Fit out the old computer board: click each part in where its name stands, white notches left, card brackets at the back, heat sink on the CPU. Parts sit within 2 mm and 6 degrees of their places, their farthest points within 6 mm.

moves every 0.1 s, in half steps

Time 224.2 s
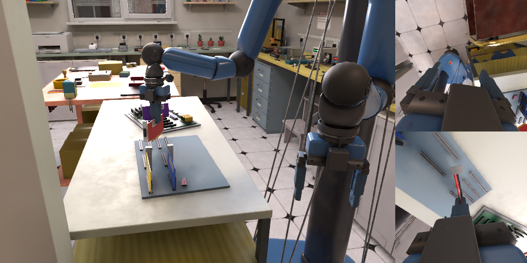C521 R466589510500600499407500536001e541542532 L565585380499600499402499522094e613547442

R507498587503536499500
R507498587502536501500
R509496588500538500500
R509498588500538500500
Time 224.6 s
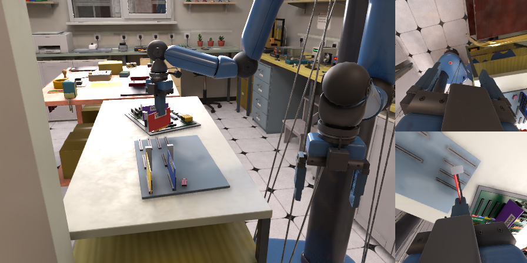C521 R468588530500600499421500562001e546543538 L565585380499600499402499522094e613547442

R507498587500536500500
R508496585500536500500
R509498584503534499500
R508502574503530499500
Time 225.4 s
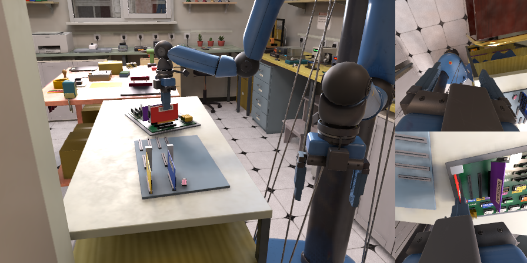C521 R470592556500600500449500586001e548544544 L565585380499600499402499522094e613547442

R501508503500500500500
hold
hold
hold
R500506500
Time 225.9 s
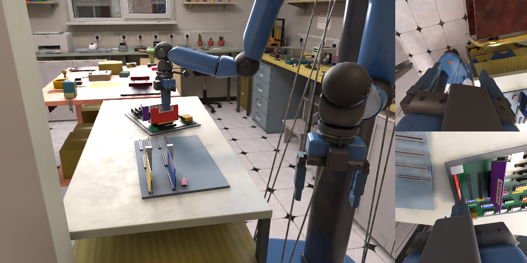C521 R470593556500600500449500586001e548544544 L565585380499600499402499522094e613547442

R503516499
R503520499
R500520500
R500512500
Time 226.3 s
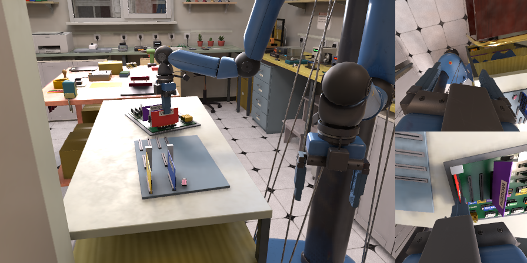C521 R470597556500600500449500586001e549544544 L565585380499600499402499522094e613547442

hold
hold
hold
R500524500
R502542501
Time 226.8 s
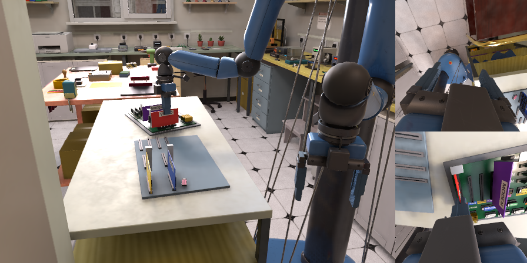C521 R470597556500600500449500586001e549544544 L565585380499600499402499522094e613547442

R502546501
hold
hold
hold
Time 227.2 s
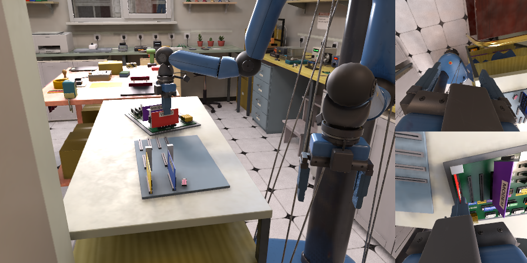C521 R470597556499600500449499586001e548544544 L566585380499600499402499522094e613547442

R502534501
R500524500
R500516500
R500508500
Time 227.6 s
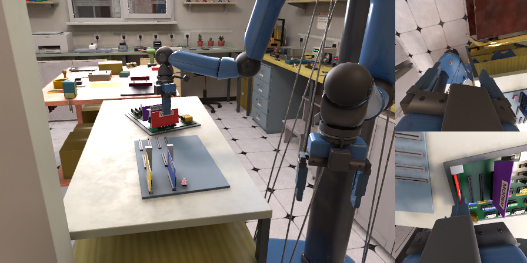C521 R470597556499600500449500586001e549544544 L566585380499600499402499522094e613547442

R500502500
R500498500
R500496500
R500494500
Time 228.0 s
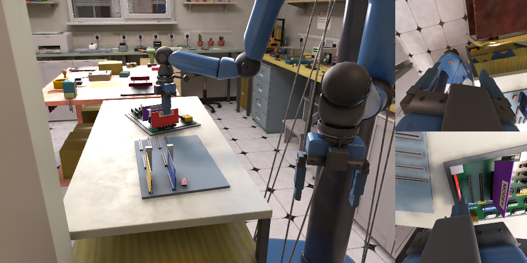C521 R470597556500600499449500586001e549545544 L565585380499600499402499522094e613547442

hold
R500492500
hold
R500494500
hold
hold
R500494500501500498513
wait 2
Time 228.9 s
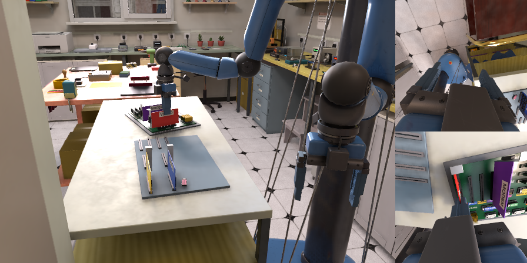C521 R470597556499600500449500586009e549544544 L565585380499600499402499522094e613547442

hold
hold
hold
R502494501
R502478501
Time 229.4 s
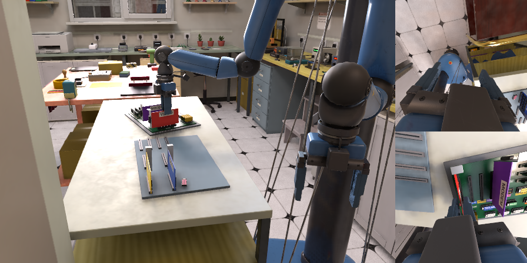C521 R470596556500600500449500586014e549544544 L565585380499600499402499522094e613547442

R501462494499504502500
R500450486501508503500
R498456468501514503504
R498476447499524502500
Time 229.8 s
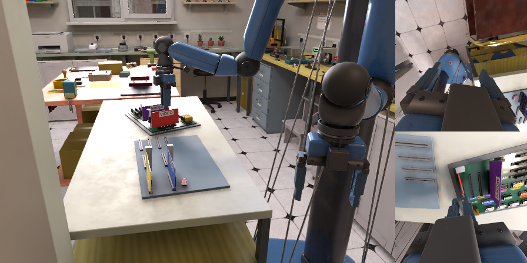C521 R470586553498600500455499589014e549544543 L565585380499600499402499522094e613547442

R500492432500532500500
R499498426500536500500
R498500423497536501500
R498498421497536501500
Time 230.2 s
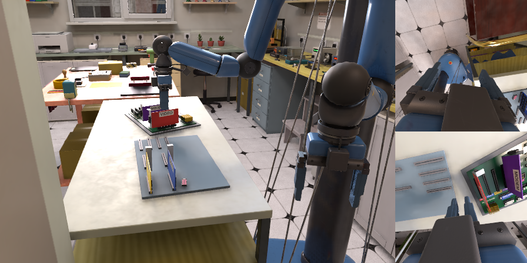C521 R470585537498600500479499598018e549544540 L565585380499600499402499522094e613547442

R498498421498536499500
R498498421498538499500
R498498421497538501500
R499498422497538501500
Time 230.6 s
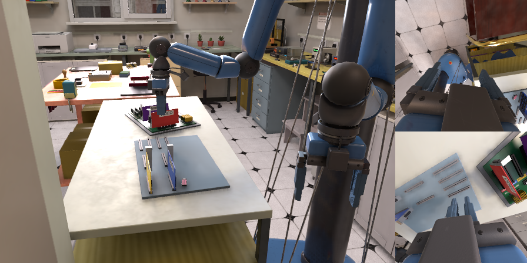C521 R469585519498600500508500600018e547544536 L565585380499600499402499522094e613547442

R499498422498536499500
R498498421498536499500
R499500422497538501500
R498498423497538501500
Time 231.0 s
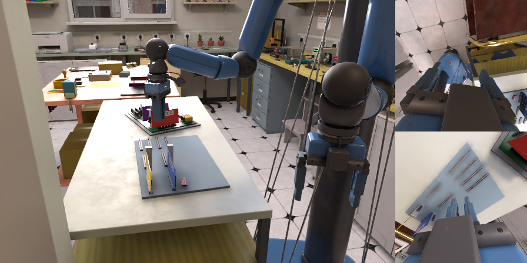C521 R469585501498600500536501593018e543542530 L565585380499600499402499522094e613547442

R498498423498536499500
R498498423499536497500
R499498422500538496500
R499498422499538497500
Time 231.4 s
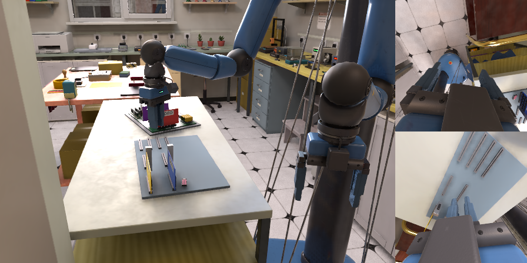C521 R469585486500600500557500582018e537539522 L565585380499600499402499522094e613547442

R498498421500536500500
R498498421499536502500
R498498421499538502500
R499498422500538500500
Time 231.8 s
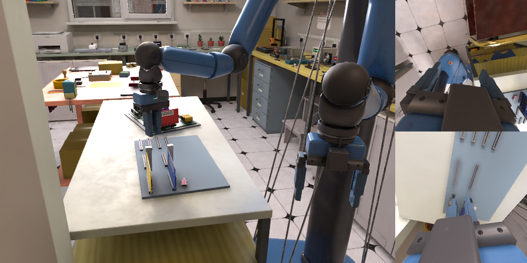C521 R468584466500600501581500559018e532534513 L565585380499600499402499522094e613547442

R498500421498538499500
R498502421497536501500
R499508426499534502500
R499514438500530500500
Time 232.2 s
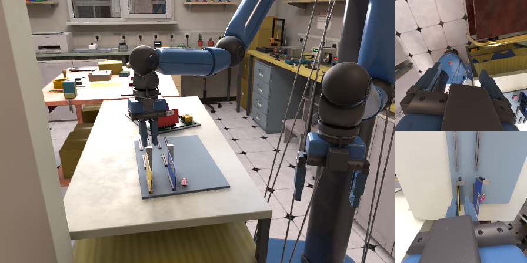C521 R468585449500600500594500535018e527526502 L565585380499600499402499522094e613547442

R500520455500522500500
R500524474499512502500
R499522490
R499514497498502499500
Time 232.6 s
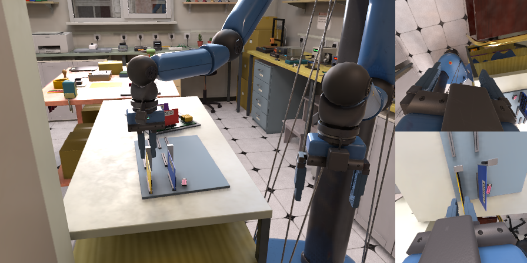C521 R468590442500600500597500524018e525522497 L565585380499600499402499522094e613547442

hold
hold
hold
R498506499
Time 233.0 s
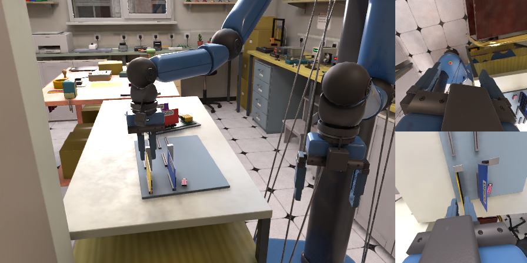C521 R468591442501600500597500524018e524521497 L565585380499600499402499522094e613547442

R497512498499502502500
R497514498
R500516500
R500520500
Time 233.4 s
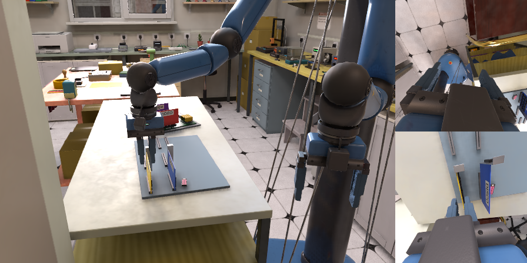C521 R467594441500600499597500523018e524521496 L565585380499600499402499522094e613547442

R500522500
R500518500
R502512501
R502506501
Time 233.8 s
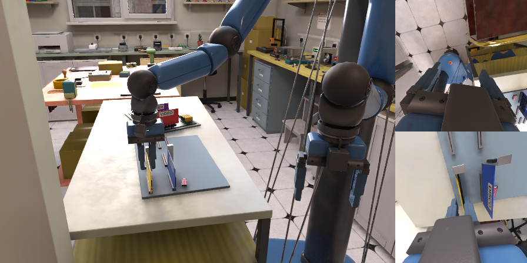C521 R467598441500600499597500523018e523519496 L565585380499600499402499522094e613547442

hold
hold
R500498500500500500482
hold
hold
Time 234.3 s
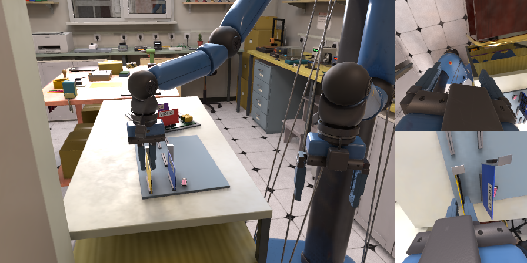C521 R467599441500600500597500523018e523519496 L565585380499600499402499522094e613547442

hold
hold
hold
hold
hold
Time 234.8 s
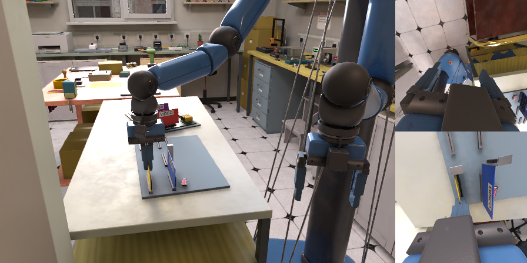C521 R467599441500600500597500523001e523519496 L565585380499600499402499522094e613547442

R500484500
R495470504500498500500
R479464518500490500500
R464464534500482500500
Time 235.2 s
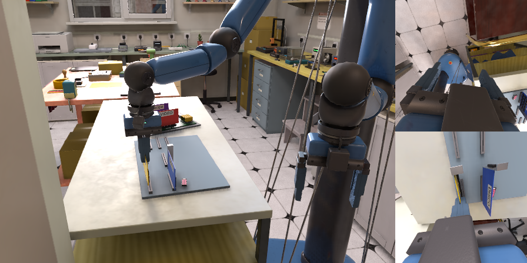C521 R464593444500600500596500528001e523520497 L565585380499600499402499522094e613547442

R451468552500474500500
R442476570502466501500
R443480580502464501500
R450480584500464500500
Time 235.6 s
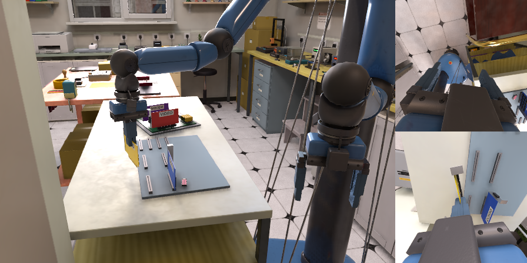C521 R454588457500600500588500548001e518521504 L565585380499600499402499522094e613547442

R456480586500462500500
R463480590500462500500
R469480591500462500500
R472480594502462501500
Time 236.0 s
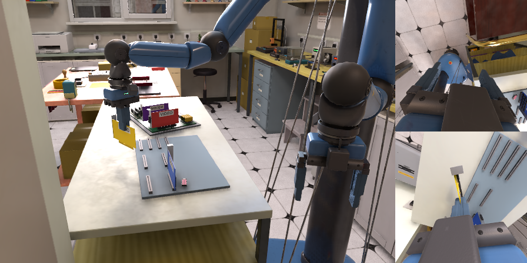C521 R444583480500600499567501574001e516524514 L565585380499600499402499522094e613547442

R477480594503462499500
R483480595501464498500
R489480597500464500500
R494480597500462500500
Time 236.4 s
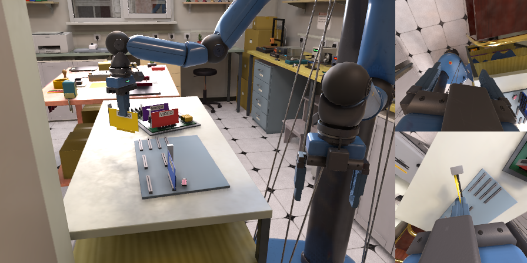C521 R440579501500600499544501590001e516527523 L565585380499600499402499522094e613547442

R498480598502462501500
R502480598502462501500
R508480597500462500500
R513480596501462498500
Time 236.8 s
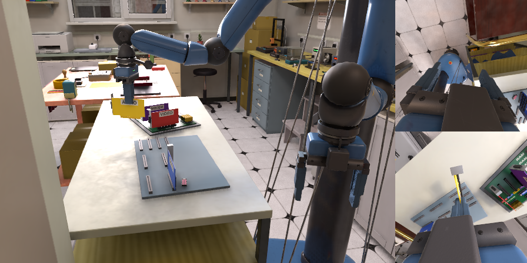C521 R441574523500600499516501599001e519531533 L565585380499600499402499522094e613547442

R519480594503464499500
R522482594502464501500
R527486592500462500500
R533494591500462500500
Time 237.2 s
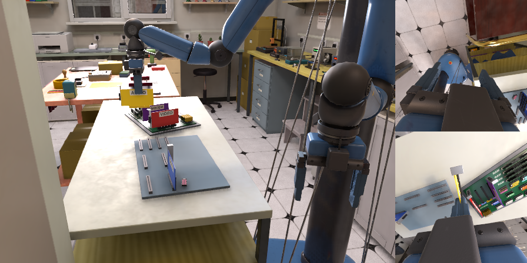C521 R446571544500600499487501599001e523534541 L565585380499600499402499522094e613547442

R536512586500464500500
R538532578501466498500
R541552570503468499500
R540564565502472501500
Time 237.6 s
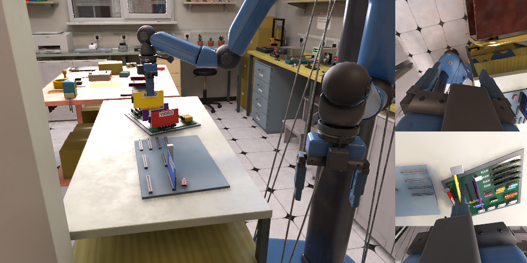C521 R455580561500600500462500593001e531538547 L565585380499600499402499522094e613547442

R537562554500476500500
R531552541500480500500
R524542526502486501500
R514530516502492501500
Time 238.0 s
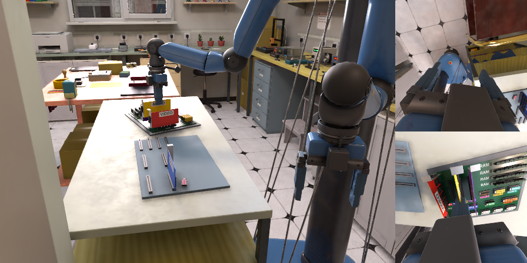C521 R461591569500600500450500587001e538541549 L565585380499600499402499522094e613547442

R506518506
R501508503
R502502501
hold
hold
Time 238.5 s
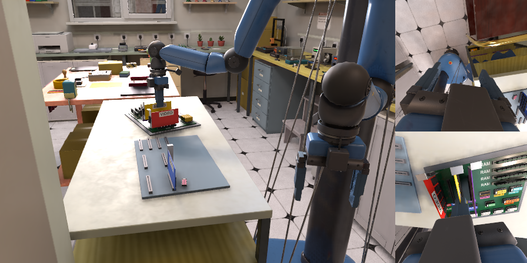C521 R462593570500600500450500587001e539541549 L565585380499600499402499522094e613547442

hold
R500506500500498500500
R502514501
R502520501
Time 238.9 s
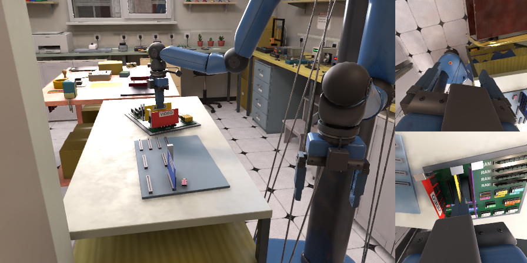C521 R462595570500600500449500586001e539541549 L565585380499600499402499522094e613547442

R503520499
R501512498
hold
hold
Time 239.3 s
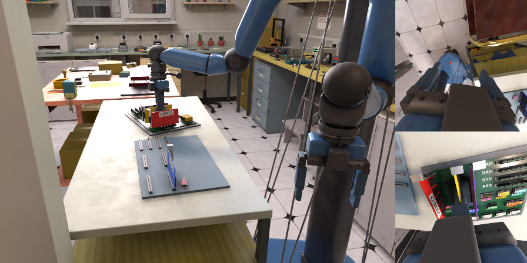C521 R462597570500600500449500586001e539541549 L565585380499600499402499522094e613547442

hold
R500524500
R503542499
R503546499
hold
